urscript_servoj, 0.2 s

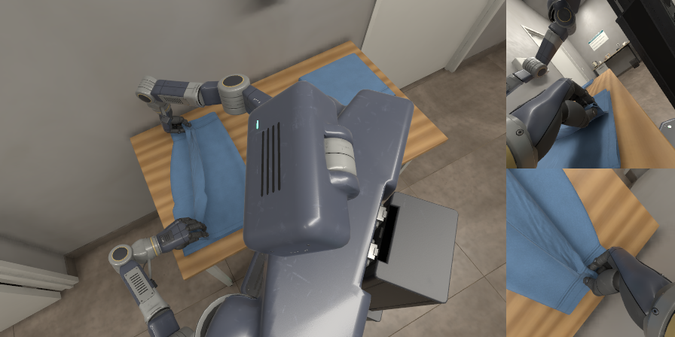R joints 21 74 -81 25 70 -84 -45, 587 -337 845, -45 -53 -72, 47 54 -70, 0, tips 17 42 123, 22 58 127, 1 53 125, -12 47 122, -27 49 109. L joints 31 38 -67 63 110 -103 -102, 338 23 852, -42 -50 -75, 49 58 -66, 0, tips 16 -43 123, 22 -56 126, 2 -55 126, -13 -48 122, -28 -49 109. Torso joints 587. Base. Camera 34 163 1794, 23 -39 -89, -92 -38 -7
servoj([0.3751, 1.2994, -1.4090, 0.4309, 1.2167, -1.4729, -0.7938]) # right
rq_move(255) # right
set_thumb([0.017, 0.042, 0.123]) # right
set_index([0.022, 0.058, 0.127]) # right
set_middle([0.001, 0.053, 0.125]) # right
set_ring([-0.012, 0.047, 0.122]) # right
set_little([-0.027, 0.049, 0.109]) # right
servoj([0.5459, 0.6615, -1.1762, 1.0908, 1.9266, -1.7981, -1.7854]) # left
rq_move(255) # left
set_thumb([0.016, -0.043, 0.123]) # left
set_index([0.022, -0.056, 0.126]) # left
set_middle([0.002, -0.055, 0.126]) # left
set_ring([-0.013, -0.048, 0.122]) # left
set_little([-0.028, -0.049, 0.109]) # left
set_torso([0.587])
set_base([0.000, 0.000, 0.0000])

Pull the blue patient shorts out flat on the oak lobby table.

servoj([0.3016, 1.2996, -1.4109, 0.3153, 1.2124, -1.4649, -0.8287]) # right
set_thumb([0.022, 0.080, 0.098]) # right
set_index([0.019, 0.028, 0.112]) # right
set_middle([0.005, 0.041, 0.119]) # right
servoj([0.5299, 0.6649, -1.1702, 1.0354, 1.9241, -1.8099, -1.8298]) # left
set_thumb([0.022, -0.080, 0.099]) # left
set_index([0.019, -0.030, 0.113]) # left
set_middle([0.005, -0.041, 0.118]) # left
set_ring([-0.012, -0.047, 0.122]) # left
set_little([-0.028, -0.050, 0.109]) # left
